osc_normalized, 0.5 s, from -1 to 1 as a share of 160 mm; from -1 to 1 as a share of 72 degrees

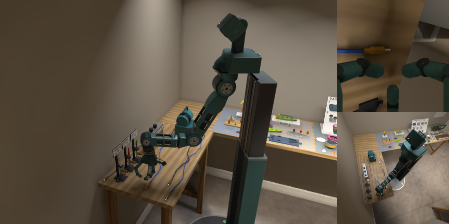R 511 83 896, 27 42 -86, 64 59 49, 30, tips 0 -23 136, 20 12 136, -20 12 136. Base. Camera 418 1358 1930, -3 -90 -43, -100 3 1

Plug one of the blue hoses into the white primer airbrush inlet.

[-0.054, 0.023, -0.072, 0.190, 0.149, -0.365, 0.60, 0.000, 0.000, 0.000, 0.000, 0.000, 0.000, 0.000, 0.000, 0.000, 0.000, 0.000, 0.000]
